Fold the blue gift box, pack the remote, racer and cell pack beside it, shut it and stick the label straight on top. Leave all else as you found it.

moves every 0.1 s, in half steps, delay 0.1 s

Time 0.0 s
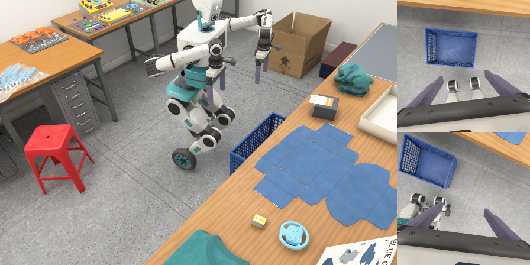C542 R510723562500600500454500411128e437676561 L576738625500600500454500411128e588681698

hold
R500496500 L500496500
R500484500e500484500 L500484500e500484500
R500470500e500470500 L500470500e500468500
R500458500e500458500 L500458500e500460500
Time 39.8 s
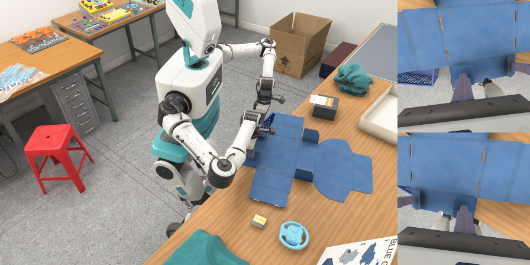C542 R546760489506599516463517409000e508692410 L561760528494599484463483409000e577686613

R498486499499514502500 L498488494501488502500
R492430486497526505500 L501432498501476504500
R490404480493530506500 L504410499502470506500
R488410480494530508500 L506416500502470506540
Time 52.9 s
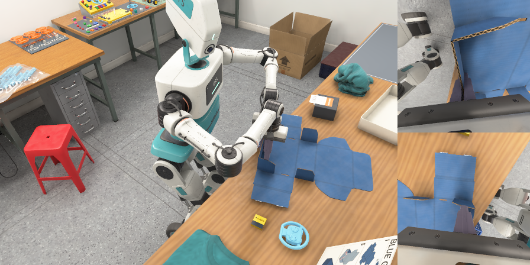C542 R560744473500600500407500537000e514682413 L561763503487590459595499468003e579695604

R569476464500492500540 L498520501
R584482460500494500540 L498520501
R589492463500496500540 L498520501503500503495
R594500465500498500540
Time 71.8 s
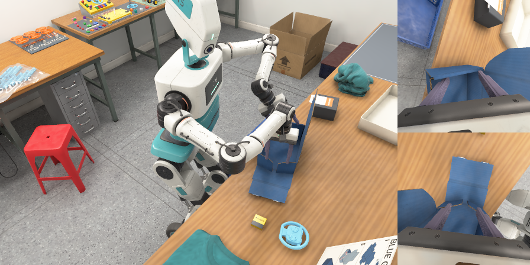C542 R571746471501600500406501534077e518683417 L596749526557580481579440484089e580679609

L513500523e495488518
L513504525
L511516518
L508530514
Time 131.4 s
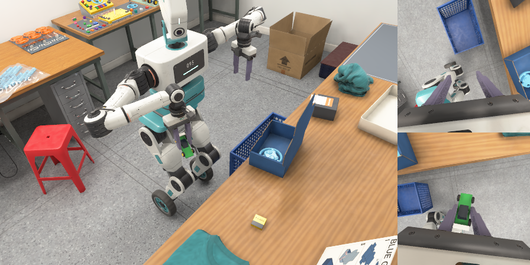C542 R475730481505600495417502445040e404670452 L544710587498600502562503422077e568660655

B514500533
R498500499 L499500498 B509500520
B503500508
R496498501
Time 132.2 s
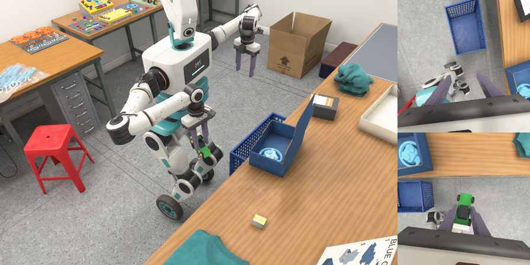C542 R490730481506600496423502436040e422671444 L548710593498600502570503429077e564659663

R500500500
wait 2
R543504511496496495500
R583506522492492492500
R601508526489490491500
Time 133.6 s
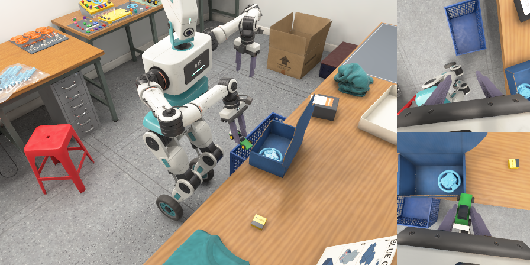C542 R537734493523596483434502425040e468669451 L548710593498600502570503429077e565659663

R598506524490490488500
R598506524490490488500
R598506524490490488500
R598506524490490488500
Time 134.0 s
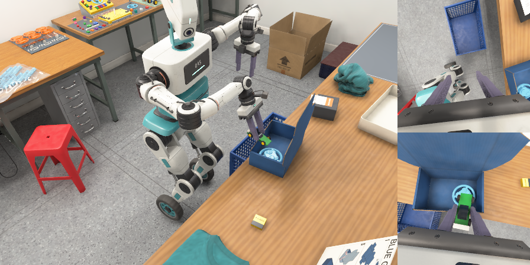C542 R558735498532592478440501420040e484670460 L548710593498600502570503429077e565659663

R598506524490490488500
R591504522492490488500
R578504520493492490500
R553502512494494493500
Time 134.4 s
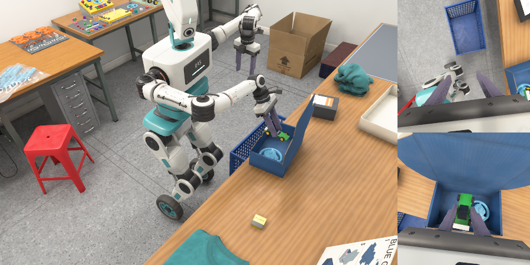C542 R579737504540588475446500416040e495672472 L548710593498600502570503429077e565659663

R531500506496498495500
hold
R504500499
hold
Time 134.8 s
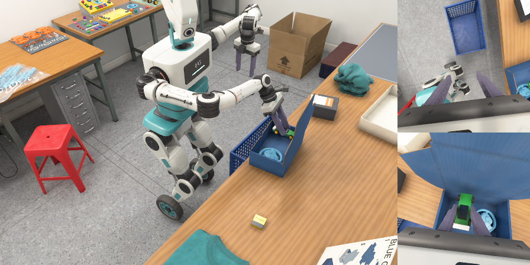C542 R587737506544586473448500415040e499673477 L548710593498600502570503429077e565659663

hold
R498530501
R498560501
R500574500
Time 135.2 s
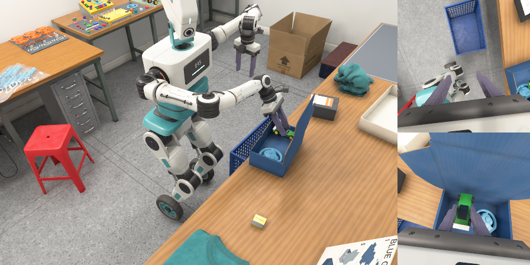C542 R587740506544586473448500415040e499674477 L548710593498600502570503429077e565659663

R500572500
R498564501
R498554501
R499540498
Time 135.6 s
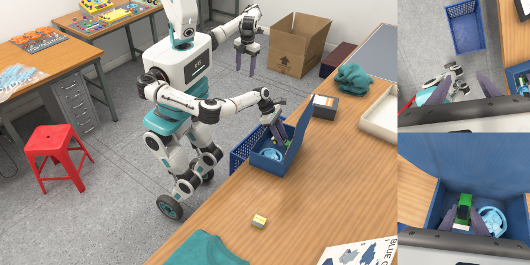C542 R587755506544586473448500415040e500682478 L548710593498600502570503429077e565659663

R500526500
hold
R498504501
hold
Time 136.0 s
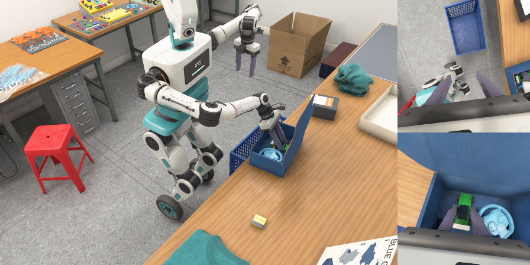C542 R587761506544585473448500415040e500685479 L548710593498600502570503429077e565659663

hold
R500500500500500500500
hold
hold
hold
R500500500500500500513
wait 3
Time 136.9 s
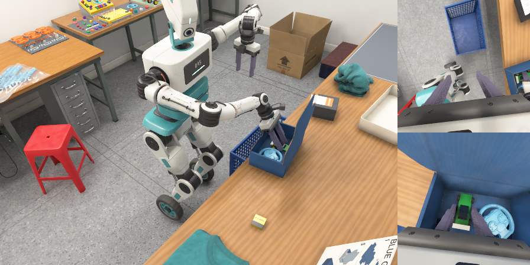C542 R587761506545585473448501415053e500685479 L548710593498600502570503429077e565659663

hold
hold
R500472500499500502500
R500440500
R498418499500500500500
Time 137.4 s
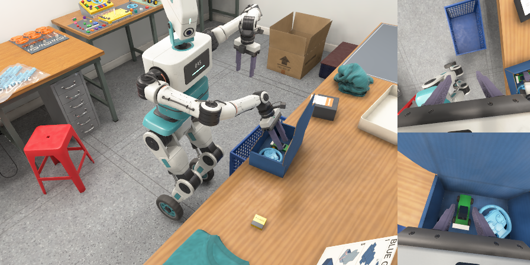C542 R587759506544586473448500415053e500684479 L548710593498600502570503429077e565659663

R495412491500500500524
R488428470
R477454448
R468476424
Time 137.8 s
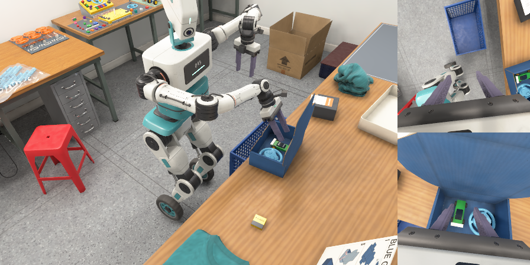C542 R586742503544586473448500415060e498674475 L548710593498600502570503429077e565659663

R463488411
R457496406
R457496406
R459496406501498502500
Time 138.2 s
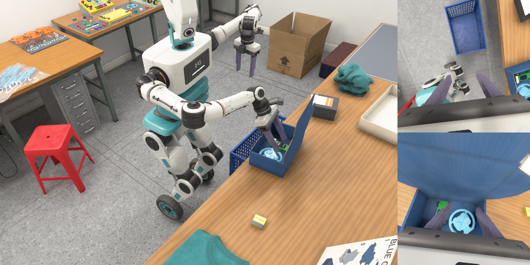C542 R576738482544586473448500415077e486672462 L548710593498600502570503429077e564659663

R459498406
R457502406
R458504408
R458508408
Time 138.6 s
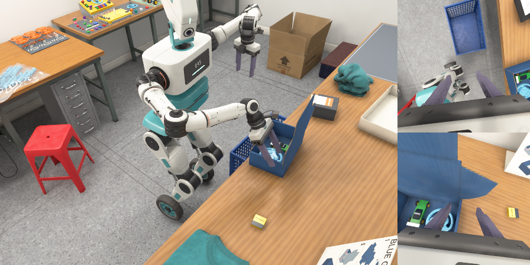C542 R567738462544586474449500414077e470672451 L548710593498600502570503429077e564659663

R456512409501498502500
R456516409
R456516409
R456520410
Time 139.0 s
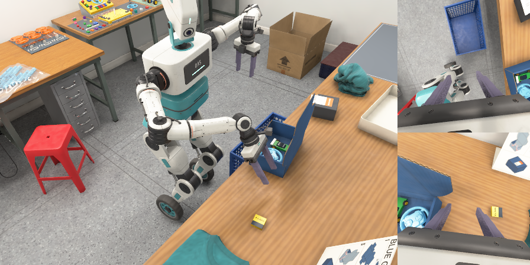C542 R559740444544586475450500414077e456674446 L548710593498600502570503429077e564659663

R454522411500498500500
R454526411
R455524413500498500500
R459524420
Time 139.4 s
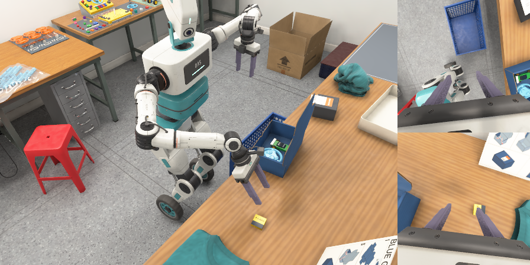C542 R549745424544586475451500413077e445677443 L548710593498600502570503429077e565659663

R464520429
R476514451
R487508475
R495502489
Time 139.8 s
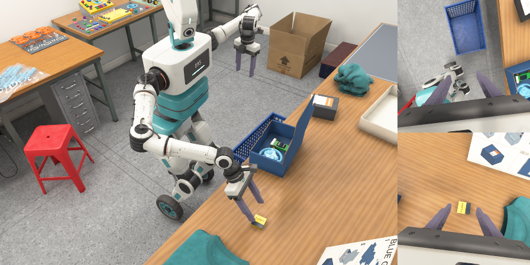C542 R541749409544586476451500413077e439679443 L548710593498600502570503429077e564659663

hold
hold
R501500502501498502500
hold
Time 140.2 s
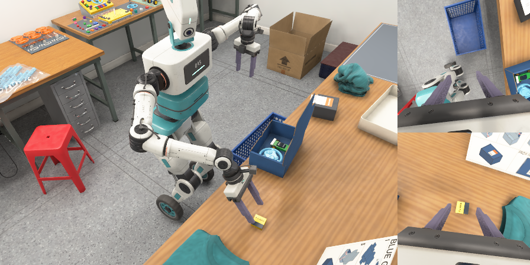C542 R541750408544586476451500413077e439679443 L548710593498600502570503429077e565659663

R502498499500500500500
hold
R500500500
R506518498500502500500
R515552494500506500500
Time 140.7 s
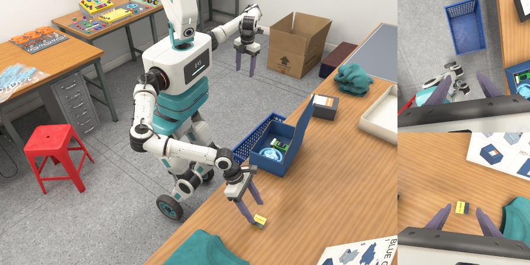C542 R541749408544587476452500412077e439679443 L548710593498600502570503429077e565659663

R521568492500506500500
R520558490
R514534492
R505514496
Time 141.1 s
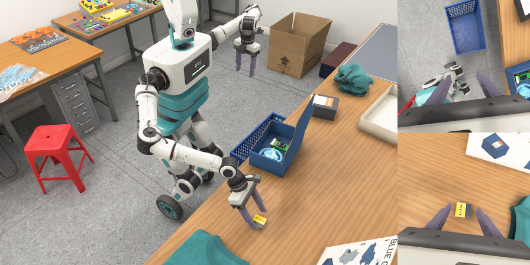C542 R545761406543587475449500414077e446684444 L548710593498600502570503429077e565659663

hold
R500500500500502500500
R500500500500502500496
hold
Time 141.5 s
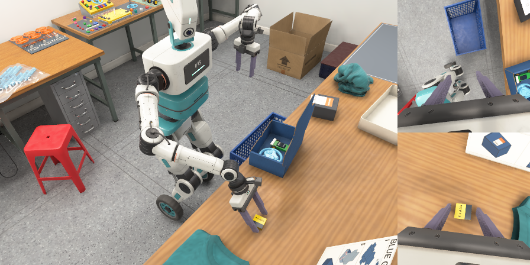C542 R545763406543587474448500414077e447685444 L548710593498600502570503429077e565659663

R500500500500500500496
hold
R500500500500500500496
hold
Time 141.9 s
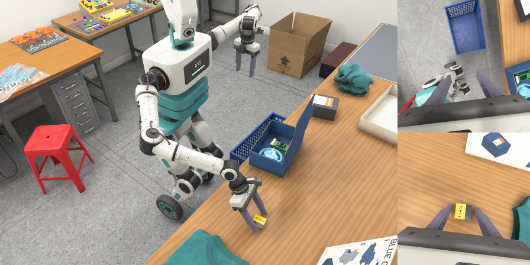C542 R545763406543587474448500414073e447685444 L548710593498600502570503429077e565659663

hold
hold
hold
R500500500500500500496
hold
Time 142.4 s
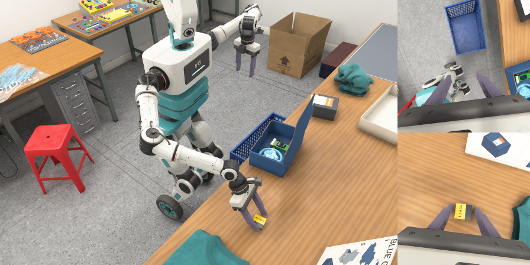C542 R545763406543587474448500414065e447685444 L548710593498600502570503429077e565659663

R500500500500500500496
hold
R500500500500500500496
hold
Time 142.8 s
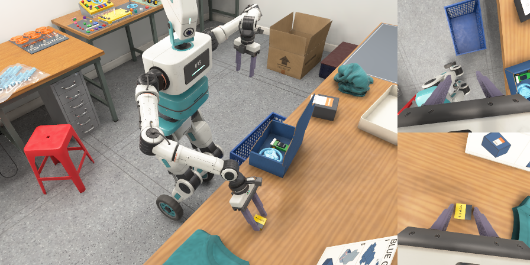C542 R545763406543587474448500414057e447685444 L548710593498600502570503429077e565659663

R500500500500500500496
hold
R500500500500500500496
hold
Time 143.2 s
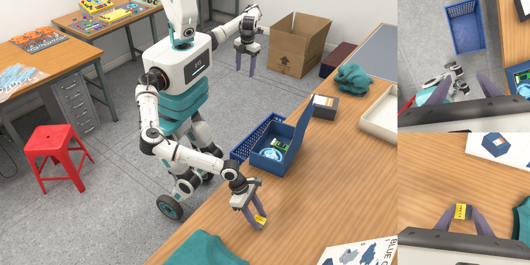C542 R545763406543587474448500414050e447685444 L548710593498600502570503429077e565659663

R500500500500500500496
hold
R500500500500500500496
R500500500500500500505
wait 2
R490468509e486478496
R483438521
R493436543
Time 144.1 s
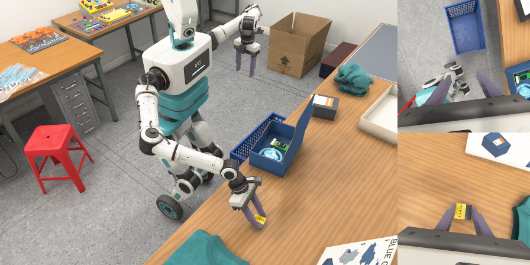C542 R545761406543587474448500414049e445683444 L548710593498600502570503429077e565659663

R511456568
R523468583
R526474592500502500500
R528476594
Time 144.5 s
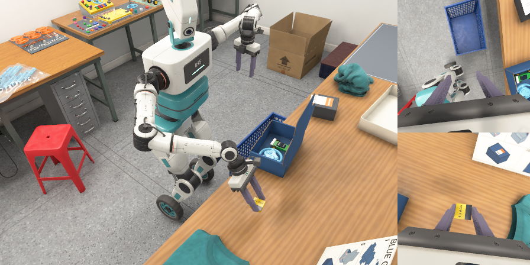C542 R546750420543587474448500414049e443678443 L548710593498600502570503429077e565659663

R528478594
R529478596e540484508 Le498500501
R526476594
R526476594500502500500
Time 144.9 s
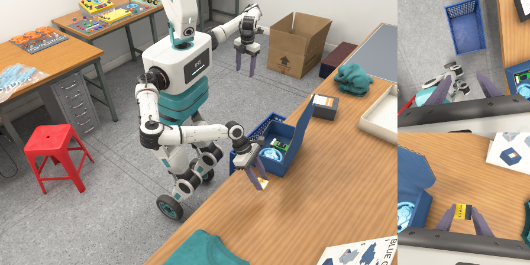C542 R552745441543586473447500415049e450676444 L548710593498600502570503429077e564659663

R528478594
R531480595
R533482595
R536486592
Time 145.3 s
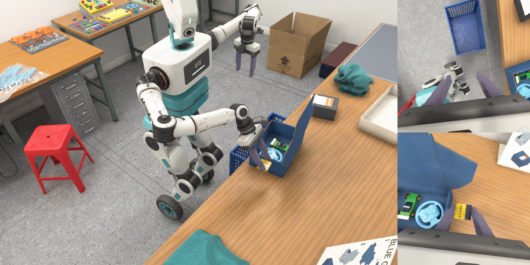C542 R558740461543586473446500416049e462673447 L548710593498600502570503429077e564659663

R539490589
R540494582
R537498573502502499500
R526500549
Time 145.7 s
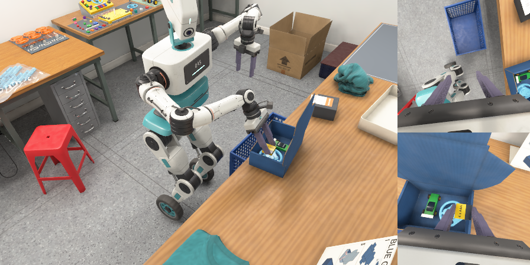C542 R566737481542586473446499416049e477672455 L548710593498600502570503429077e564659663

R514500527
hold
R502500501
hold
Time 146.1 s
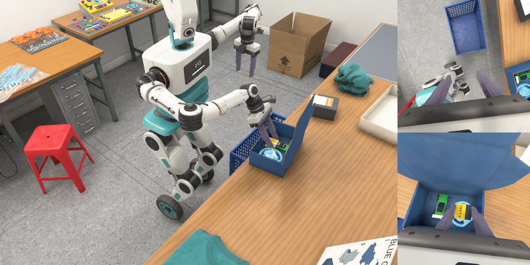C542 R570737488542586473446500416049e483672459 L548710593498600502570503429077e564659663

R500500500
R500504500
R501528498
R503554495500498500500
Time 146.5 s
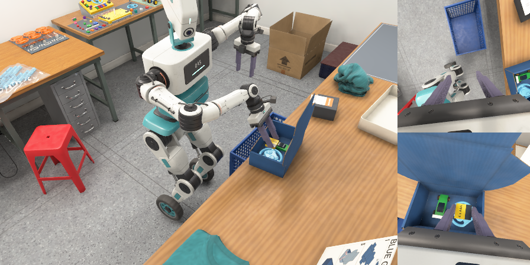C542 R570738488542586473446500416049e483672459 L548710593498600502570503429077e564659663

R503558497
R501550498
R500536500
R500526500
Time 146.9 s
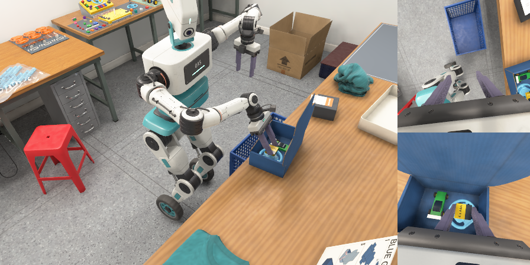C542 R570749488542587473446500416049e483678460 L548710593498600502570503429077e564659663

hold
hold
R500498500
hold
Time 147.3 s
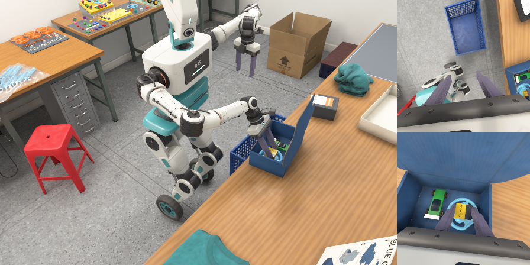C542 R570753488543587473446500416049e484680460 L548710593498600502570503429077e564659663

R500500500498500501513
hold
R500500500500500500500
hold
hold
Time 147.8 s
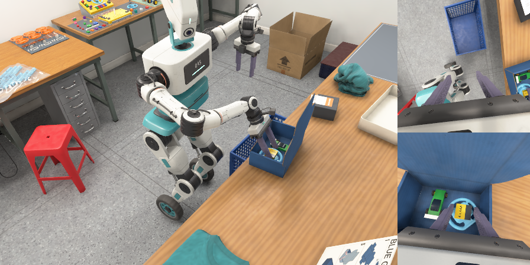C542 R571753488542586473446500416062e484680460 L548710593498600502570503429077e564659663

hold
R500464500 L532498466499496498488
R499428498502504499503 L565496434497494497500
R491414484506518500500 L575496421497494497500
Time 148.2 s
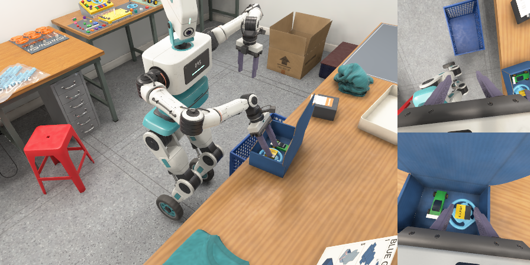C542 R571747488543586473446500416062e484679460 L552709588498600502571502430077e566658661

R482416472513532503500 L576494423497492497500
R475420461519546501500 L576494423496492495500
R473426454521556500500 L575494421496492495500
R473430454523560502500 L577494420496492495500e516484431
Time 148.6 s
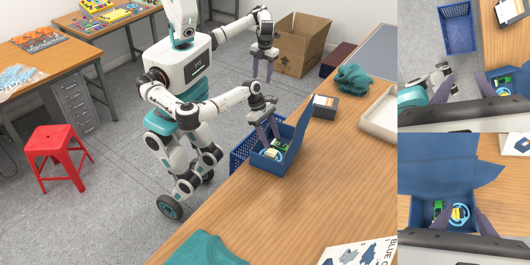C542 R566729481535590472425508434065e481670458 L569708571500600500575500434065e572656646

R475432455523560502500 L578494422494494493500e511484435
R483438455523558500500 L578494422494494493500
R492448457523558500500 L576496423496492495500
R502458456523558502500 L577496420496492495500
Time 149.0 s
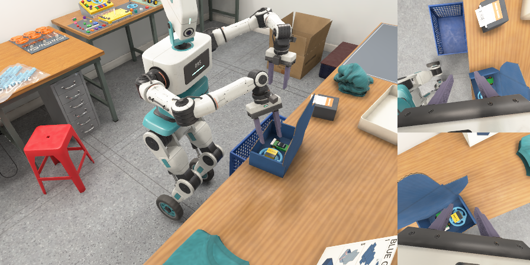C542 R562715471522595476404516476065e479664457 L585707554503600498578496438065e575653631

R512466459521558502500 L577494420496492493500
R520474461521558500500 L577494420494492493500
R527480461521558500500 L576494423495492495500
R530484465521554500500 L571494428496494495500
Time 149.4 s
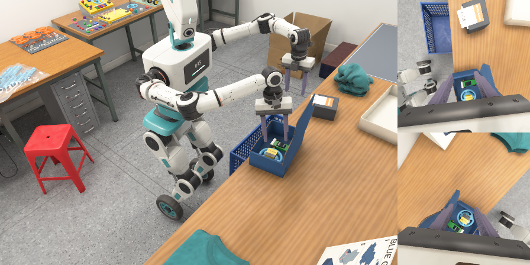C542 R565708462512598486404515523065e484661462 L602706537506600496582493443065e575653612

R527486470516548500500 L561494437496494495500
R517490479510534499500 L542496457
R509494487504518499500 L525498477499498496500
R505498495 L511498489
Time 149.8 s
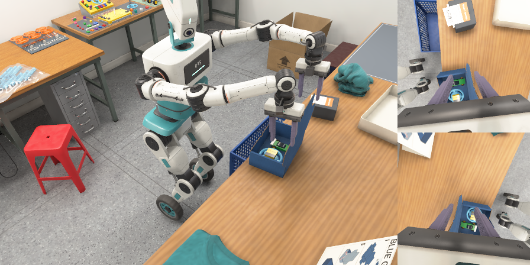C542 R569705457508600494415510552065e492659471 L613705526507600495584491446065e571654593

R501498498499502498500
hold
hold
hold
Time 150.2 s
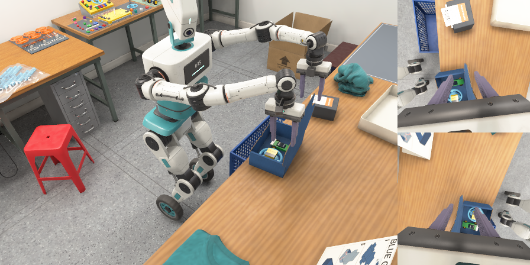C542 R570705456509599494417511554065e492659471 L614705525509599495584490446065e570654591

hold
R501502498
hold
R502500499
hold
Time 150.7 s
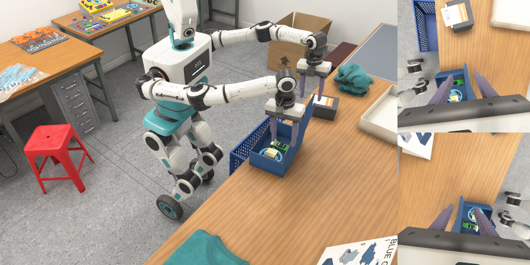C542 R570705456509599494416511554065e493659472 L614705525509599495584490446065e570654591

hold
hold
R505522505 L498522494
R510544507500498500500 L497544488
R511552503 L499552488500498500500
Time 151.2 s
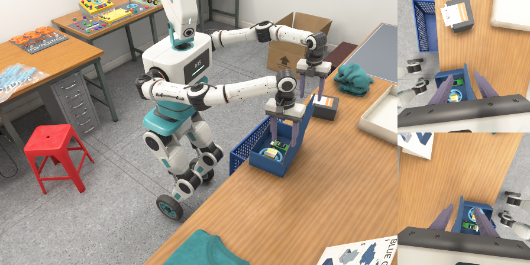C542 R570706456509599494416511554065e493659472 L614706524509599494584490446065e570655591

R508544500500500500460 L500544494500498500460
R502526501500500500460 L499526498500500500460
R500508500500500500460 L500508500500500500460
hold
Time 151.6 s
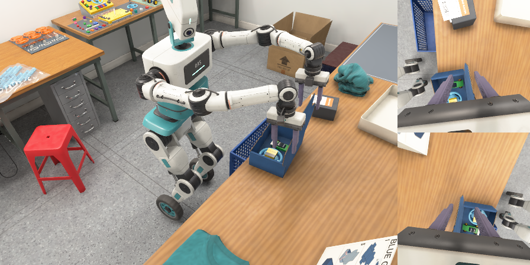C542 R572716457509599494416510553065e493664471 L613716523509599495584490447065e572659591

R500498500500500500460 L500500500500500500460
R500500500500500500475 L500500500500500500466
hold
hold
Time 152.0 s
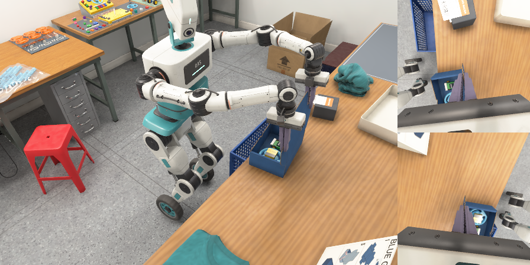C542 R572716457509599494416510553002e493664471 L614716523509599495584490447002e572659591

R500500500500504500500 L499500498500498500500
R499500502502520501500 L496500501499480502500
R495500505505538503500 L492500502499462504500
R492500508504548501500 L490500503497454505500
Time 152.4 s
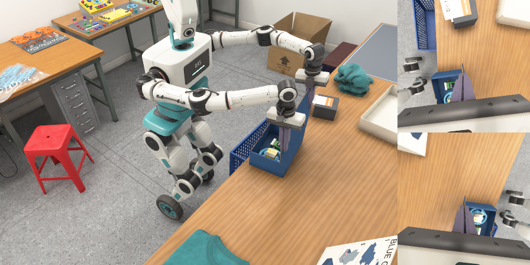C542 R572716457508600495420509559002e494664472 L613716523508600495587491452002e572659591

R491502511504550499500 L486500502497450503500
R489502513503550497500 L484500502494450502500e506490521
R490502515503548495500 L482502503494450500500
R490502517502548493500 L480502502493450498500
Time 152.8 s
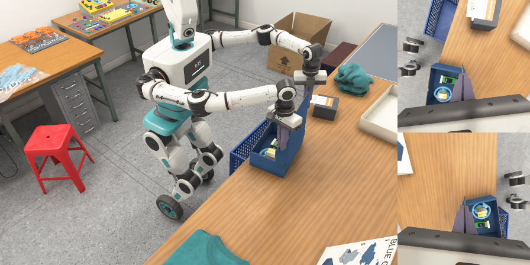C542 R570716459507600495446507584002e492664469 L610716523507600496599492487002e572658593

R491502519502550493500 L480502502491452498500
R491504521502550491500 L479502500491452498500
R491504521504550491500 L479504498491450498500
R493504521504548491500 L481504497489450499500
